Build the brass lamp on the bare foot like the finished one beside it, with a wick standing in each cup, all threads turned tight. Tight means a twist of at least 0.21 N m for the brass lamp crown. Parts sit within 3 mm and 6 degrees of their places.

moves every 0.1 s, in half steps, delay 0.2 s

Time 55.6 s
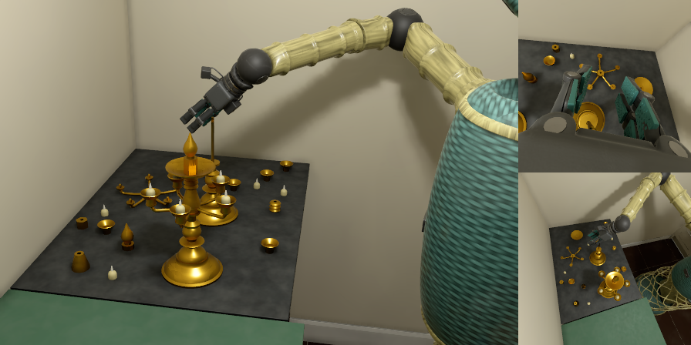C525 R455625608434570526536500593051e598573651

R438546542500480502500
R444572541500480502497
R449592536500484502500
R452604528500488502500
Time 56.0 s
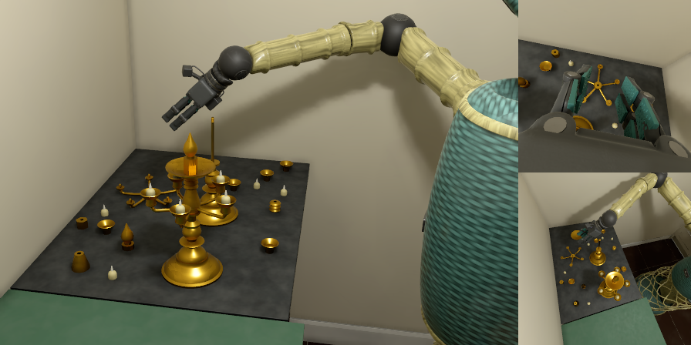C525 R441633618430570516522500598048e593579650

R454610517500492500500e461558496
R459610511500494500500
R466602503500494502500
R475590498
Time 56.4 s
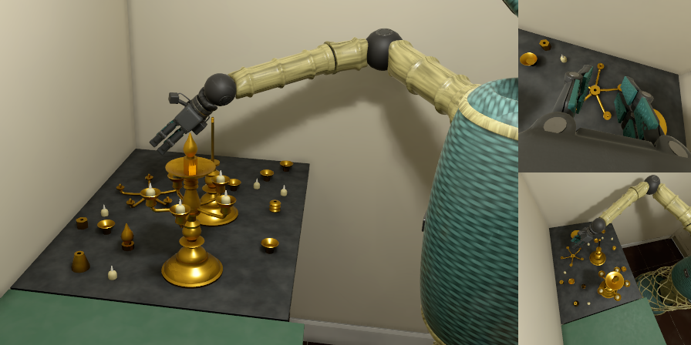C525 R431656623430570510515500599048e584590649

R483574493
R487558492
R491538495
R495522497
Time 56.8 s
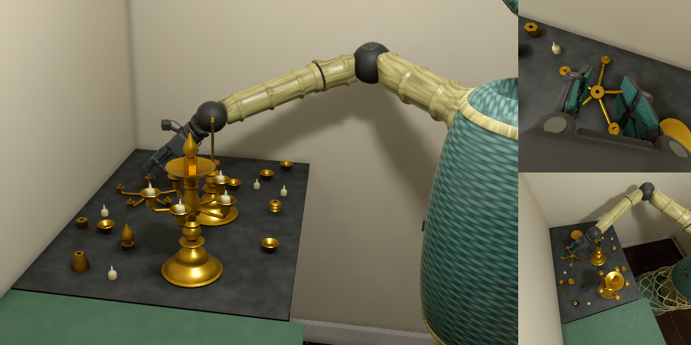C525 R426672622429570509513500599048e578598647

R497510496
hold
hold
hold
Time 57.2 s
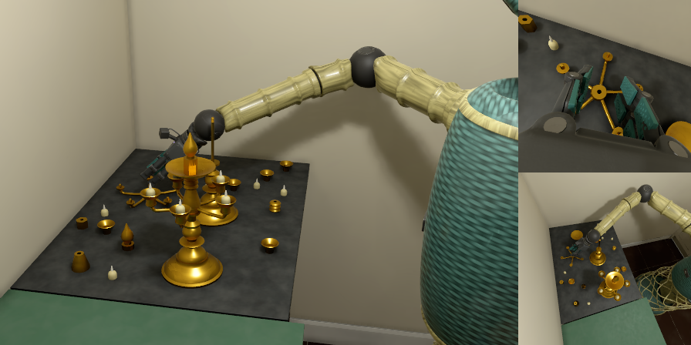C525 R425675622429570509513500599048e577599646

R498502498500498500500
R494508499
R492520499
R490528500
R488534502
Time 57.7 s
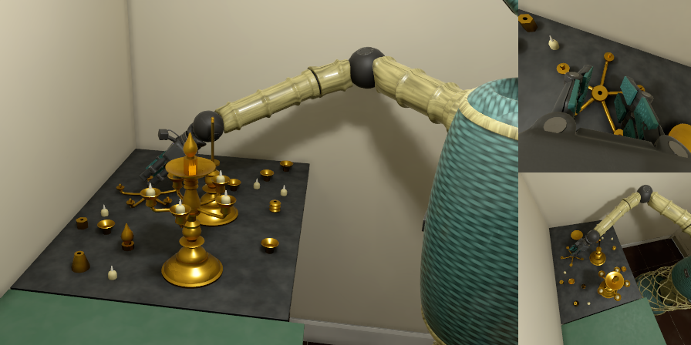C525 R424677622429570509512500599048e575600646

R488534500
R490530500
R494522499
R498512500
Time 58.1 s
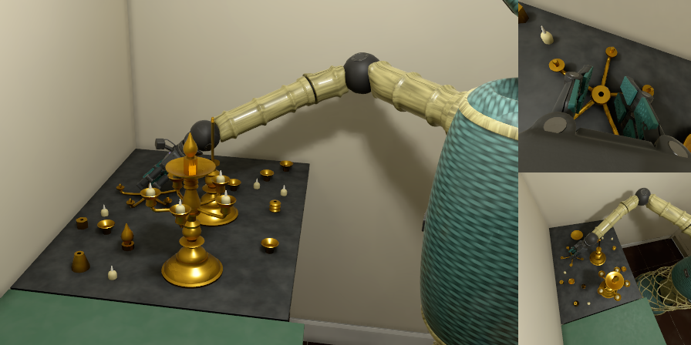C525 R422684622429570509512500599048e573603645

hold
hold
R500498498500500500476
hold
